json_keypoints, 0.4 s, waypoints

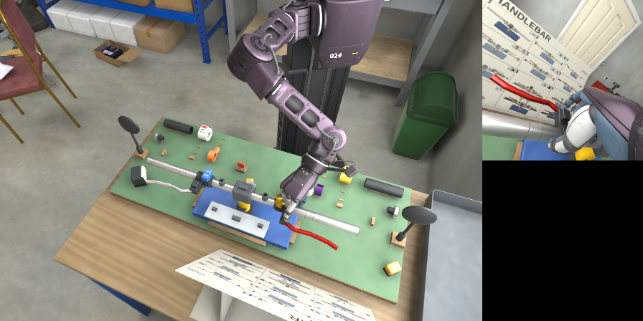R 590 -264 1015, 20 -15 -97, 55 -80 24, 33, tips 9 9 104, 14 71 105, 5 38 53, -9 36 47, -18 35 43. Base. Camera 937 -409 1725, -59 4 -80, 13 99 -5
{"arm": {"points": [565.8, -246.0, 1130.8, 575.5, -243.3, 1008.3, 605.0, -285.6, 1021.3], "thumb": [9.3, 8.7, 104.4], "index": [14.1, 71.3, 105.4], "middle": [5.1, 37.8, 52.9], "ring": [-8.8, 35.7, 46.7], "little": [-18.3, 34.7, 43.0]}, "base": [0.0, 0.0, 0.000]}

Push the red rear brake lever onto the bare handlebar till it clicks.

{"arm": {"points": [564.4, -244.3, 1126.9, 578.1, -247.9, 1006.3, 598.6, -278.7, 1015.5], "thumb": [17.3, 16.7, 104.4], "index": [12.7, 59.6, 104.5], "ring": [-8.5, 35.5, 46.7], "little": [-18.0, 34.7, 43.1]}}
